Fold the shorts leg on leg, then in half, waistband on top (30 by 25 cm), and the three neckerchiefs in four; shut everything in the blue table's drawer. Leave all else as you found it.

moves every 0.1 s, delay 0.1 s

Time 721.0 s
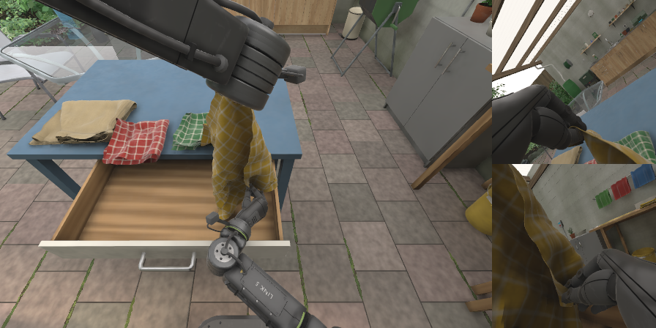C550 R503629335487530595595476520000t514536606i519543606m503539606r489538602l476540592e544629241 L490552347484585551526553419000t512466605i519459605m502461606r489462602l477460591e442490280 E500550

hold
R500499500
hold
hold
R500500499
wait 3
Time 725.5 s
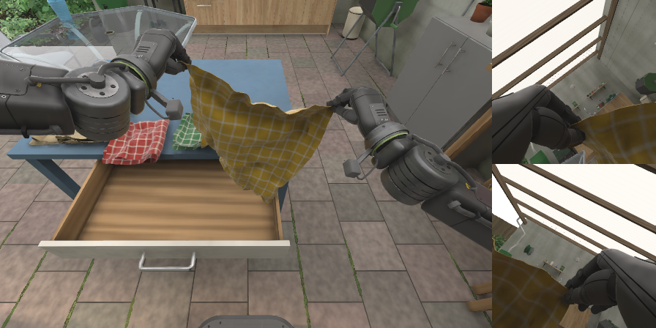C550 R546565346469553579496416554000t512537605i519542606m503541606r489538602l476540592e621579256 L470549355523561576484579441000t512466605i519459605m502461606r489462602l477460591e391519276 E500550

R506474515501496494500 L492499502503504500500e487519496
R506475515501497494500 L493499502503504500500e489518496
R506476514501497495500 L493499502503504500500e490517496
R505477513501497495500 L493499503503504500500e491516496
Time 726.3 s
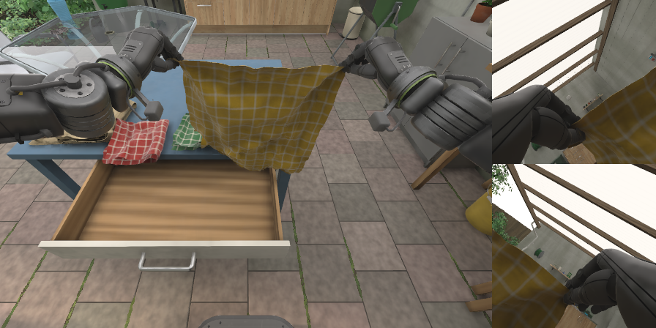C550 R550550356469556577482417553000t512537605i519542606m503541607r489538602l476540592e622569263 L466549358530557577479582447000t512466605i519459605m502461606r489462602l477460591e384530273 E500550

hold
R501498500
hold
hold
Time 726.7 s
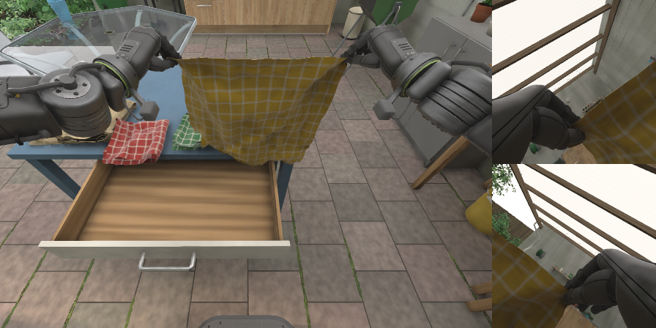C550 R550548357469556577480417552000t512537605i519542606m503541607r489538602l476540592e622568264 L465549358532556577479583448000t512466605i519459605m502461606r489462602l477460591e383531273 E500550

hold
hold
hold
R499499499500500499500 L499500499
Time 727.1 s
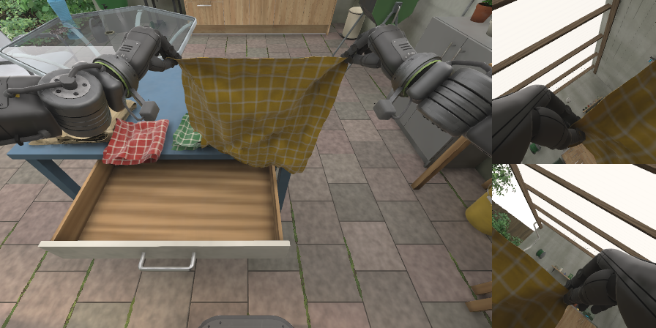C550 R551548357469556577480417552000t512537605i519542606m503541607r489538602l476540592e622568264 L465549358532556577479583448000t512466605i519459605m502461606r489462602l477460591e383531273 E500550

hold
hold
hold
hold
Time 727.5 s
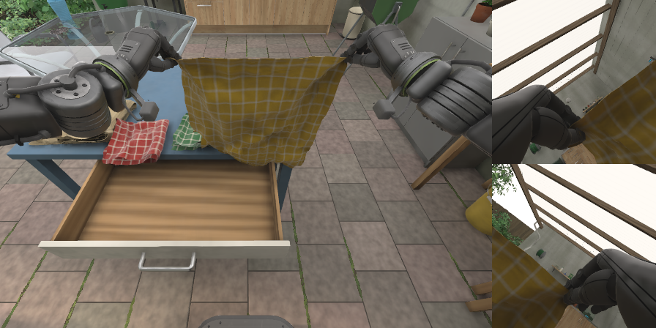C550 R550548357470556577480417552000t512537605i519542606m503541607r489538602l476540592e622568264 L465549358532556577479583448000t512466605i519459605m502461606r489462602l477460591e383531272 E500550

hold
hold
hold
hold
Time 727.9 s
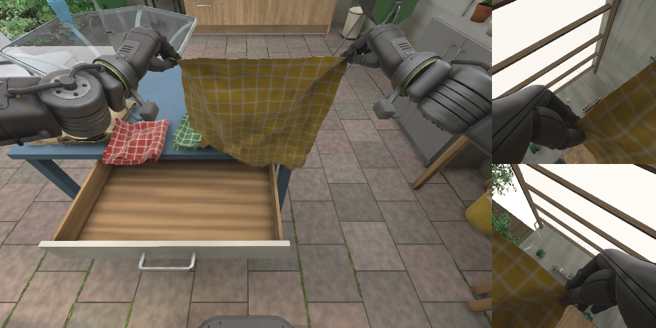C550 R550548357470556577480417552000t512537605i519542606m503541607r489538602l476540592e622568264 L465549358532556577479583448000t512466605i519459605m502461606r489462602l477460591e383531272 E500550

hold
hold
hold
hold
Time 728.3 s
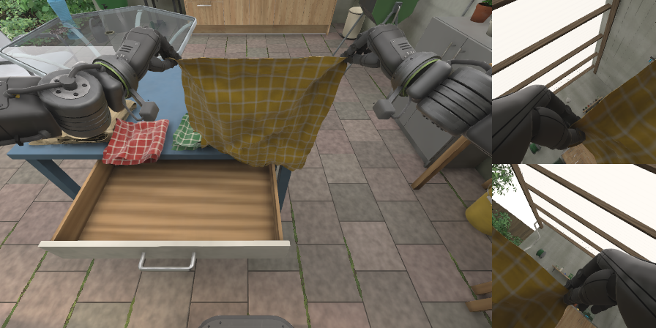C550 R550548357470556577480417552000t512537605i519542606m503541607r489538602l476540592e622568264 L465549358532556577479583448000t512466605i519459605m502461606r489462602l477460591e383531272 E500550

hold
hold
hold
R500500499 L500499500
R501502503 L500502504500499500500
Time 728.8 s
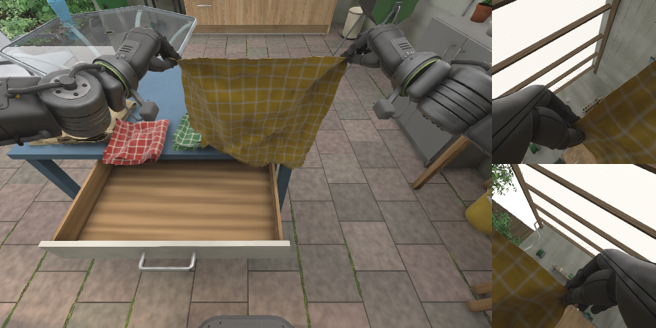C550 R550548357470556577480417552000t512537605i519542606m503541607r489538602l476540592e622568264 L465549358532556577479583448000t512466605i519459605m502461606r489462602l477460591e383531272 E500550

R501505509500501500500 L500504509
R501508514 L501507514500498500500
R501510518500502500500 L501509518500498500500
R501511521501503500500 L502511521500497500500
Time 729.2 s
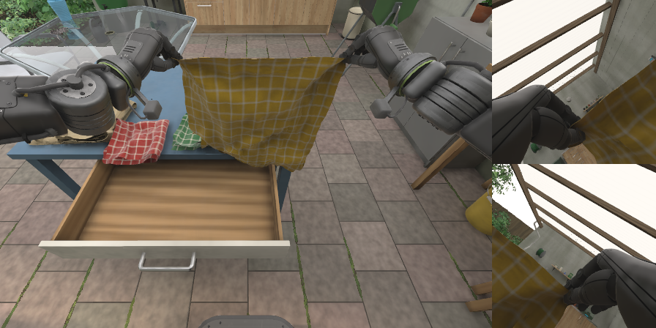C550 R551550361470556577480417553000t512537605i519542606m503541607r489538602l476540592e620570267 L465550362531556577480583448000t512466605i519459605m502461606r489462602l477460591e385531276 E500550

R501512522501503500500 L501511522
R501513524500503500500 L502512524500497500500
R501513525500503500500 L502513525500497500500
R502514527500504500500 L502514527500496500500e517503522
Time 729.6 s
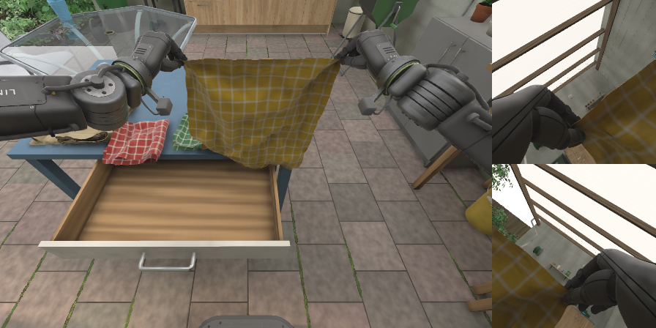C550 R551554369473556578482417553000t512537605i519542606m503541607r489538602l476540592e617574271 L466555369528556578482583447000t512466605i519459605m502461606r489462602l477460591e389533282 E500550

R502514528500504500500 L502514528501496500500e518503522
R501514529500505500500 L502514529501495500500
R501514530500506500500 L502514530501494500500
R500514530501506500500 L502513530500494500500
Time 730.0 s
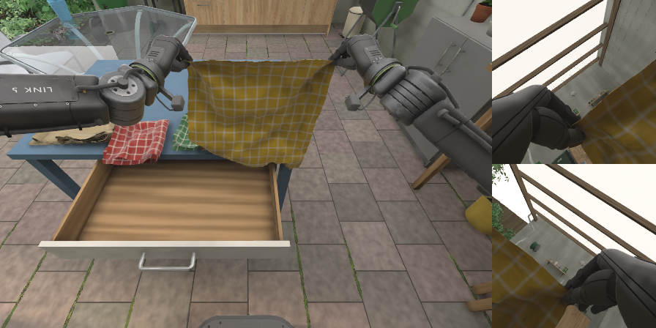C550 R552559377476556579484417554000t512537605i519542606m503541607r489538602l476540592e613577275 L466559378525556579484583447000t512466605i519459605m502461606r489462602l477460591e393534287 E500550

R501514530501506500500 L502513530500494500500
R500514530500506500500 L501514530500494500500e523508521
R500514530500506500500 L502514530500494500500e524509521
R500515530500506500500 L502515530500494500500e525508520
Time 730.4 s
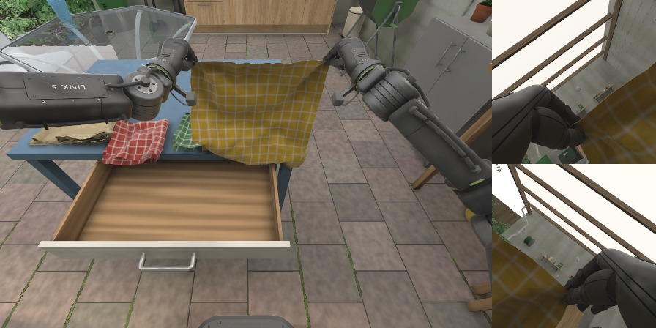C550 R553564389482556581488417555000t512537605i520542606m503541607r489538602l476540592e604583283 L467564390519556581488583445000t512466605i519459605m502461606r489462602l477460591e402537295 E500550

R500515530500506499500 L502515530500495500500
R500516530500505499500 L501516529500495500500
R500516529500504500500 L501516528500496500500
R500516528500504500500e476503517 L500516527500496500500
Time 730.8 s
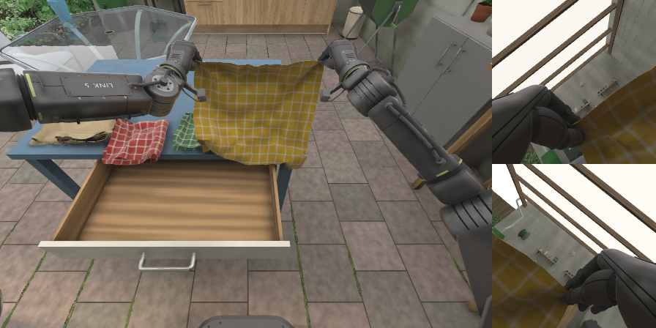C550 R553570399487556581491417556000t512537605i520542606m503541607r489538602l476540592e596585289 L468570400514556581491583445000t512466605i519459605m502461606r489462602l477460591e409541301 E500550

R500515526500504500500 L500516526500496500500
R500515525499504500500 L500515525
R499515523499503500500 L500514523500497501500e525514513
R499514521499503500500 L500514521499497500500e524513511
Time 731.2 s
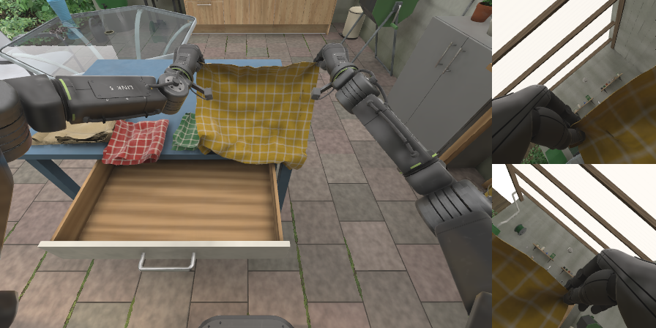C550 R553575409490557582494418557000t512537605i520542606m503541607r489538602l476540592e589586293 L468575410511556582493583444000t512466605i519459605m502461606r489462602l477460591e417546305 E500550

R499513519500503500500 L500513519499497500500e523512509
R499511517 L500511517e521513508
R499509514500502500500 L500509514500498500500
R499506509 L499506508
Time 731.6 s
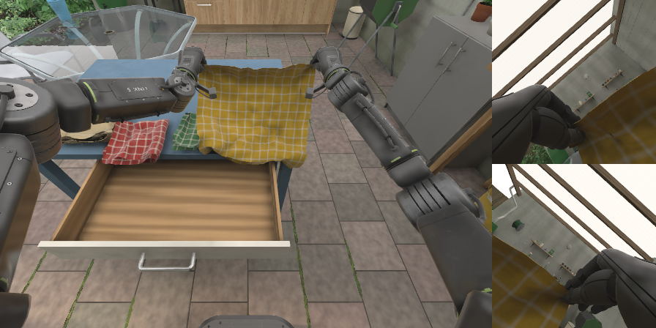C550 R553580416492557582495418557000t512537605i520542606m503541607r489538602l476540592e582586297 L468580416509557581495582443000t512466605i519459605m502461606r489462602l477460591e423550308 E500550

L500502503
R500500500
L500499499
hold
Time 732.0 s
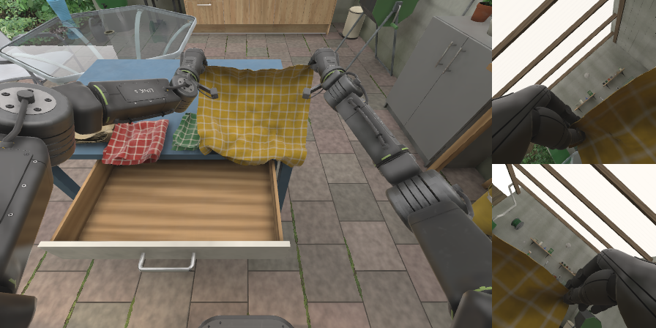C550 R553581417493557582496418557000t512537605i520542606m503541607r489538602l476540592e580586298 L467581418508557582495582443000t512466605i519459605m502461606r489462602l477460591e425551308 E500550

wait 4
R500499498 L500499498
R500499497 L500499497 B501500500
R499499495 L499499495 B503500500
R499499494 L499499494 B505499500
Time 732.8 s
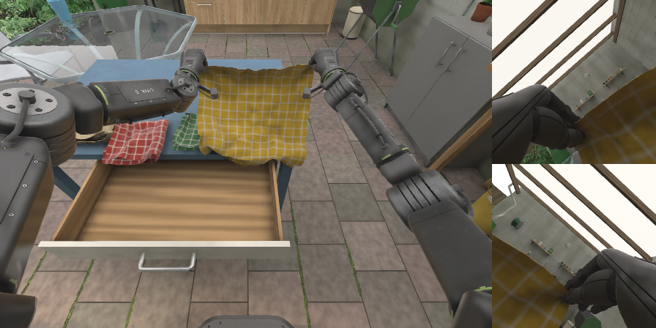C550 R553581417493557582496418557000t512537605i520542606m503541607r489538602l476540592e581586298 L468581418508557582495582443000t512466605i519459605m502461606r489462602l477460591e424551309 E500550

R499500493 L498499492 B506499500
R499499491 L498499490 B507499500
R498498488 L498499488 B509499500
R498498486 L498499486 B510498500
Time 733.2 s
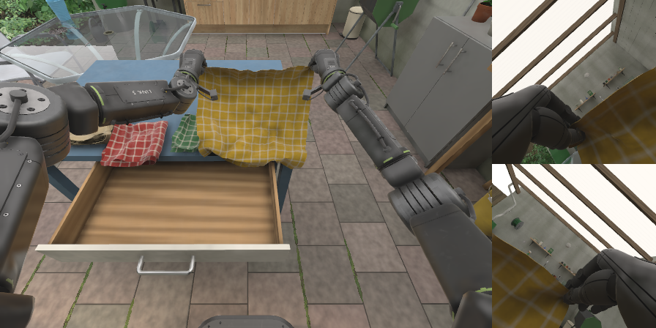C550 R552581415493557582496418557000t512537605i520542606m503541607r489538602l476540592e582588296 L467581416508557582495582443000t512466605i519459605m502461606r489462602l477460591e422550308 E500550

R498500485 L498499485 B511498500
R498500484 L498499484 B513498500
R497500482 L497498482e489493495 B514498500
R497499481 L497500481 B515498500
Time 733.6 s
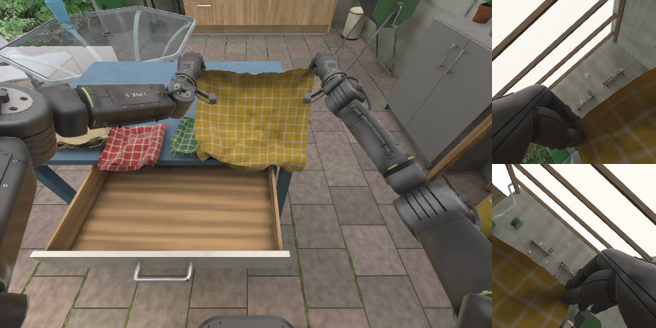C550 R552581410493557582496418557000t512537605i520542606m503541607r489538602l476540592e585591294 L466581411508557582495582443000t512466605i519459605m502461606r489462602l477460591e417549307 E500550

R497500480 L497500480 B515498500
R497499478 L497499479 B516498500
R497499478 L497499479 B516498500
R497499478 L497499478 B517497500
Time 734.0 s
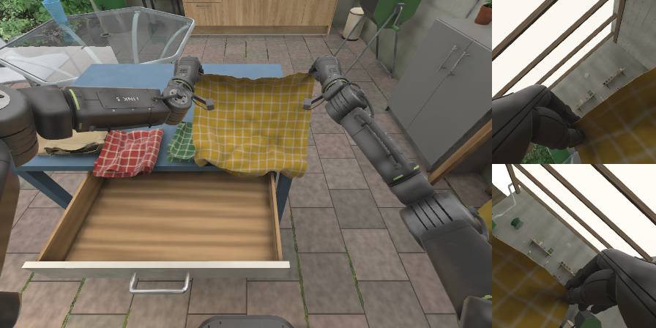C550 R551581404493557582496418557000t512537605i520542606m503541607r489538602l476540592e588594290 L465581405508557582495582443000t512466605i519459605m502461606r489462602l477460591e413547304 E500550

R497499478 L496500478 B517497500
R497499478 L497500477e488497493 B517497500
R497499478e510504490 L497499478e489495493 B517498500
R496499478 L497499478 B517498500
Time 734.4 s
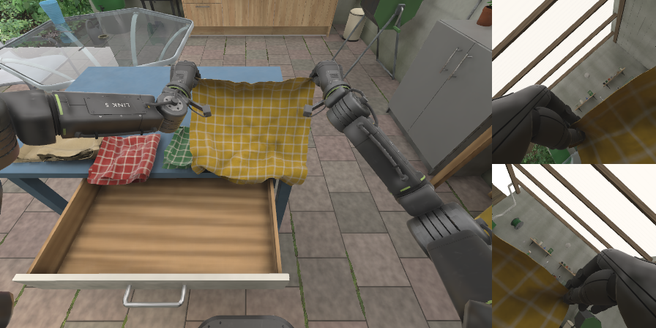C550 R550581397493557582496418557000t512537605i520542606m503541607r489538602l476540592e592596285 L464581398508557582495582443000t512466605i519459605m502461606r489462602l477460591e408546302 E500550

R497499478 L497499479 B516498500
R497500479 L497500479 B515498500
R498499480 L497499479 B515498500
R497499481 L497499480 B514498500
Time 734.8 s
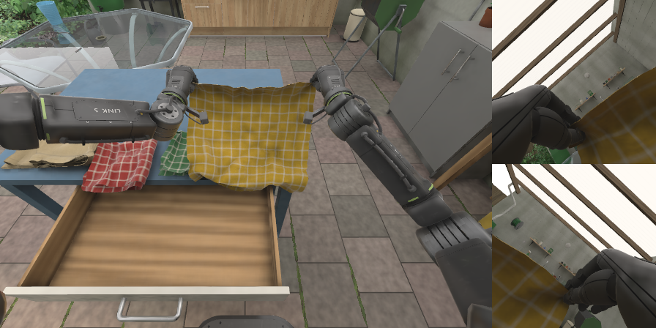C550 R549581390493557582496418557000t512537605i520542606m503541607r489538602l476540592e595597282 L463581391508557582495582443000t512466605i519459605m502461606r489462602l477460591e404545299 E500550

R497500483 L497499483 B513498500
R497500484 L498499484e495498496 B512498500
R498499484 L498498485e495498496 B511498500
R498499486 L499499487e495497496 B509498500
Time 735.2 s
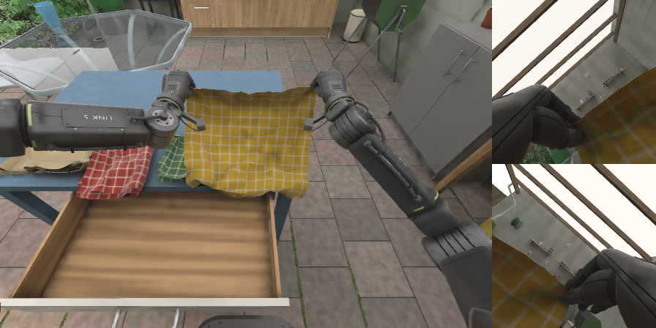C550 R548581385493557582496418557000t512537605i520542606m503541607r489538602l476540592e596599278 L463581385508557582495582443000t512466605i519459605m502461606r489462602l477460591e401544296 E500550

R499499488 L498499488e495499496 B508499500
R499499490 L498499490 B506499500
R499499493 L498500492 B505499500
R499499494 L499500494 B503500500
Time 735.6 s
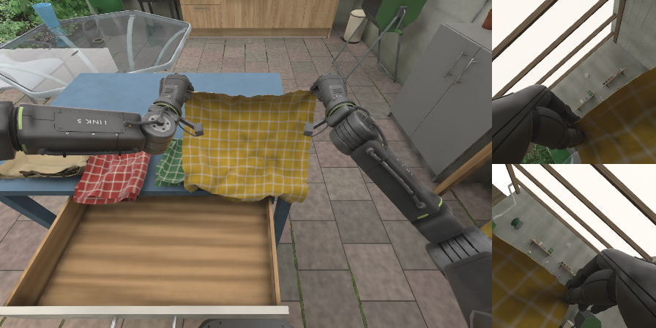C550 R547581381493558581496418557000t512537605i520542606m503541607r489538602l476540592e597599276 L462581382508557582495582443000t512466605i519459605m502461606r489462602l477460591e399544295 E500550

hold
hold
hold
hold
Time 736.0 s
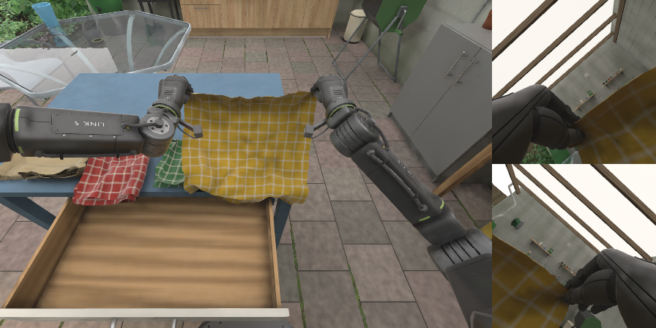C550 R547581380493557582496418557000t512537605i520542606m503541607r489538602l476540592e598599276 L462581381508557582495582443000t512466605i519459605m502461606r489462602l477460591e399544294 E500550

hold
hold
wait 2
R500498499e500502503 L500498499e500502500
Re501505505 Le499505499
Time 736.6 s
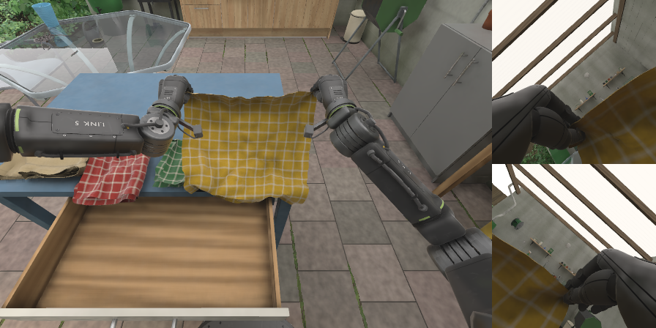C550 R547581380493557582496418557000t512537605i520542606m503541607r489538602l476540592e597599276 L462581381508557582495582443000t512466605i519459605m502461606r489462602l477460591e399544294 E500550

Re502508507 L500498499e499508497
Re503509508 Le498509497
Re503511509 Le498511496
Re502511509 Le498511496
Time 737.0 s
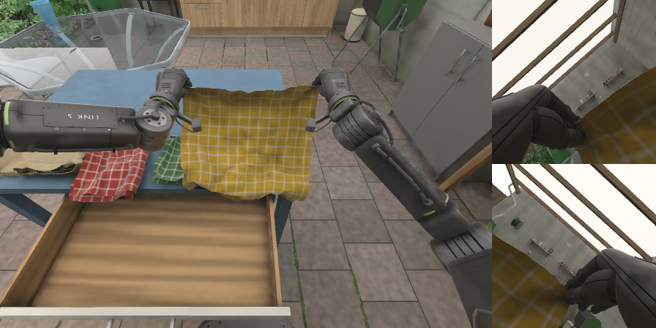C550 R547575380493558581496418557000t512537605i520542606m503541607r489538602l476540592e598596278 L462575381508557582495582443000t512466605i519459605m502461606r489462602l477460591e398541293 E500550

R500499498e502511509 Le499511496
Re501509507 L500499499e499509497
R500500498e501508506 L500500499e500508498
hold
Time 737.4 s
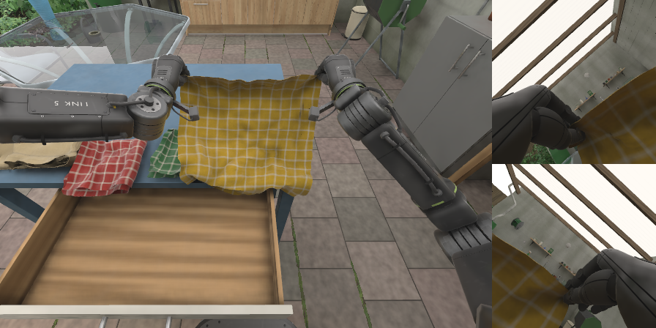C550 R547568380493557582496418557000t512537605i520542606m503541607r489538602l476540592e599593281 L462568381508557582495582443000t512466605i519459605m502461606r489462602l477460591e397538292 E500550

R500500499
hold
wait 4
R500501502 L500502502
R500503506 L500503506
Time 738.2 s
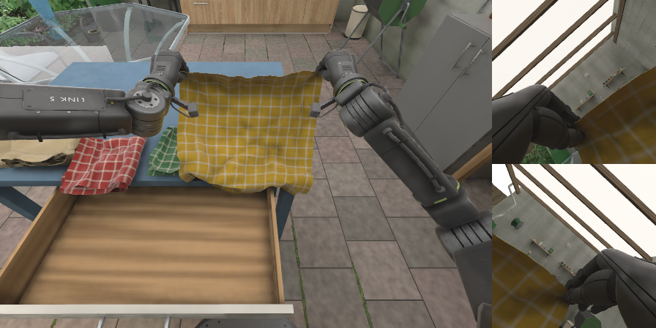C550 R547567380493557582496418557000t512537605i520542606m503541607r489538602l476540592e599592281 L462567381508557582495582443000t512466605i519459605m502461606r489462602l477460591e397537292 E500550

R500506510500501500500 L500506510500499500500
R501508513 L499507512
R501509515500502500500 L499509515500498500500
R501510516 L499509516
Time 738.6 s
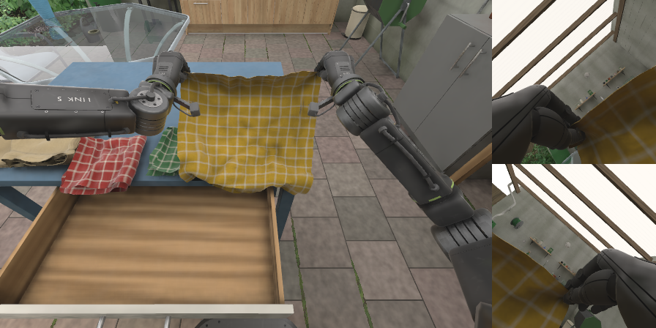C550 R547569384493558581496418557000t512537605i520542606m503541607r489538602l476540592e597593283 L462569385507557582496582443000t512466605i519459605m502461606r489462602l477460591e399539294 E500550

R501511518500502500500 L500511517
R500512518 L500512518500499500500e514507512
R500513519 L499513519500498500500e516507513
R500514519500501500500 L500514519
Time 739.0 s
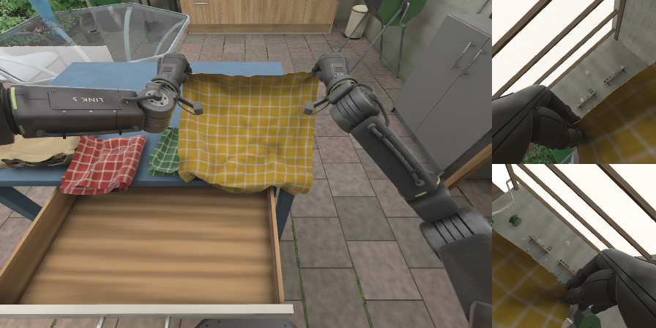C550 R548573390495558582497418558000t512537605i520542606m503541607r489538602l476540592e593594285 L462573391506558582496582443000t512466605i519459605m502461606r489462602l477460591e403541297 E500550

R501515519 L500514519
R501515518 L500515518
R500515517 L500515517
R500514516 L500515516499500500500
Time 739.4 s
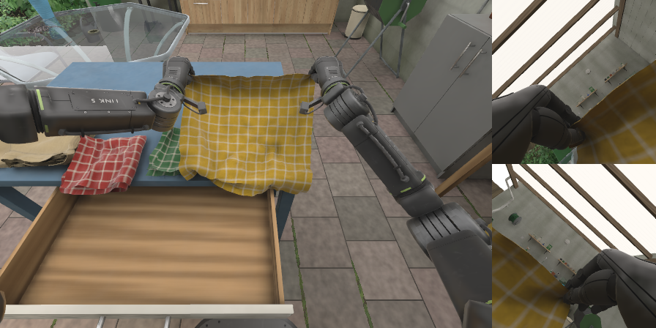C550 R548578397495558581498418558000t512537605i520542606m503541607r489538602l476540592e589596287 L461578398505558582497582442000t512466605i519459605m502461606r489462602l477460591e407545300 E500550

R500513515499501500500 L500513515
R500512514 L500513514
R500511512 L500511511e512507507
R499510509 L500510509
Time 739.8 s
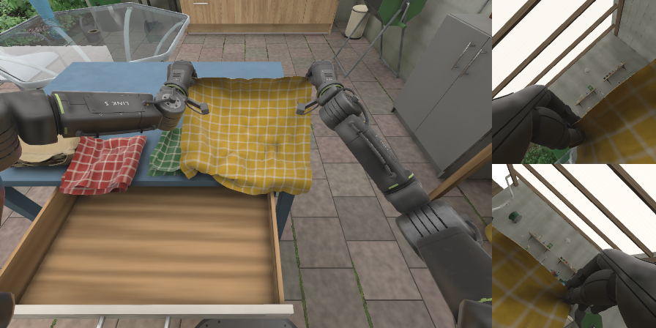C550 R548583402496558581498419558000t512537605i520542606m503541607r489538602l476540592e585596289 L462583403505558581497581442000t512466605i519459605m502461606r489462602l477460591e411548303 E500550

R500506505
L500502502
hold
hold
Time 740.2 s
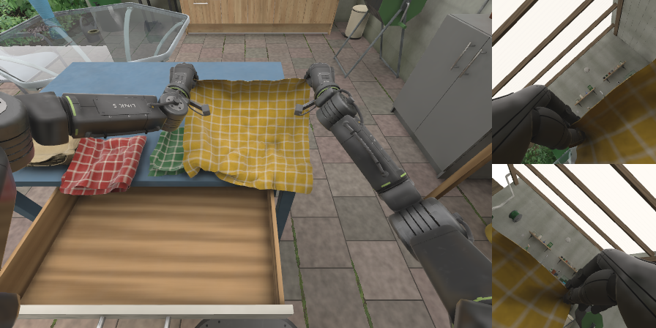C550 R548585404496559581498419559000t512537605i520542606m503541606r489538602l476540592e583597289 L462586405505558581497581442000t512466605i519459605m502461606r489462602l477460591e412549304 E500550

hold
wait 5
R500501502 L500501501
R501502505 L501503502
R501504509499500500500 L502504504499500500500
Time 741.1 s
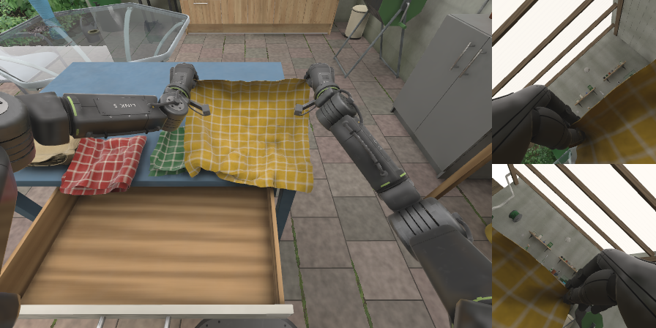C550 R548586405496559581498419559000t512537605i520542606m503541606r489538602l476540592e583597290 L462586406505558581497581442000t512466605i519459605m502461606r489462602l477460591e413550304 E500550

R502505511 L502505506
R503507512 L503506507
R503507513 L503507508499500501500
R503507514499500499500 L503507508
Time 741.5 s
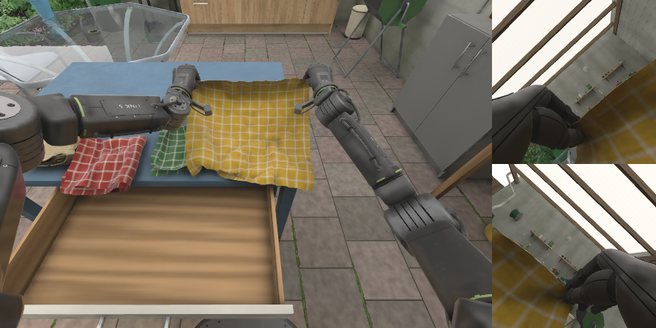C550 R549588409496559580498420559000t512537605i520542606m503541606r489538602l476540592e580595292 L463588408505559580497581441000t512466605i519459605m502461606r489462602l477460591e415551305 E500550

R503507514 L502507508
R502507514 L503507507
R502506512 L503506507
R502505511 L502505506499500500500
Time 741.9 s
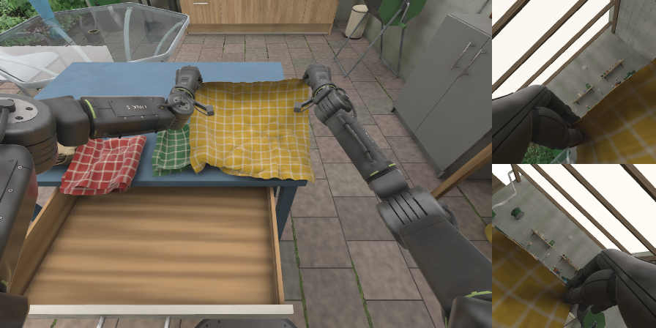C550 R550591414496560580497420560000t512537605i520542606m503541606r489538602l476540592e577593295 L463591411505560580496580440000t512466605i519459605m502461606r489462602l477460591e418554306 E500550

R501504508 L502504505
R501502505
hold
hold
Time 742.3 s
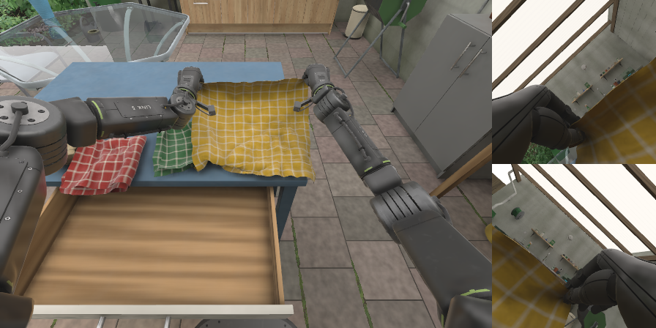C550 R550592417496560580497420560000t512537605i520542606m503541606r489538602l476540592e575593296 L464592412505561579496580439000t512466605i519459605m502461606r489462602l477460591e420555307 E500550

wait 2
R500502495 L500502496
R500504492 L500504493
R499506488 L499506490
R499506486 L499506489501500500500e497503499
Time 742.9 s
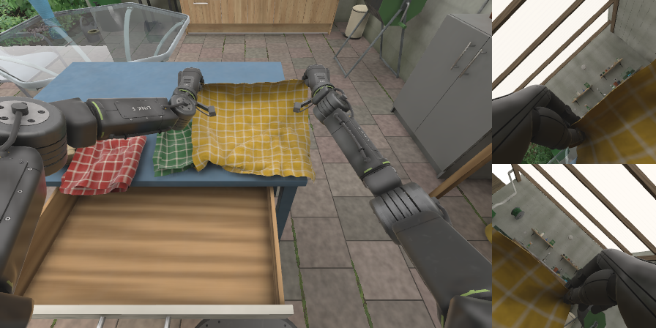C550 R550593415496560580497420560000t512537605i520542606m503541606r489538602l476540592e575594295 L464593411505561579496580439000t512466605i519459605m502461606r489462602l477460591e419555306 E500550

R499505484e509508491 L498506487e495501498
R499504482 L499505486e495499498
R499503481 L499502484500501500500
R498500480 L499500483
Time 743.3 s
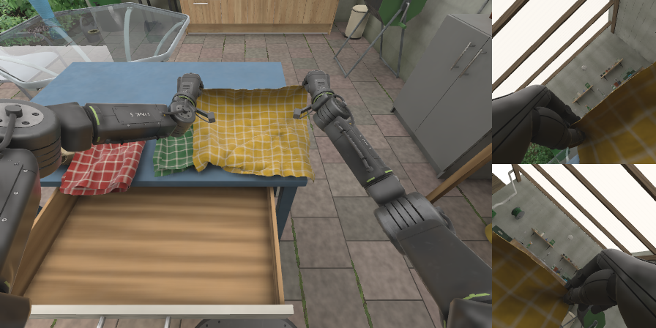C550 R550595410497560580497420560000t512537605i520542606m503541606r489538602l476540592e579598291 L464595407505560580496580440000t512466605i519459605m502461606r489462602l477460591e417555306 E500550

R499499479500499500500 L499498481
R499498477 L499498480500501500500
R500498476 L499497479
R499497475500499500500 L500497478500501500500
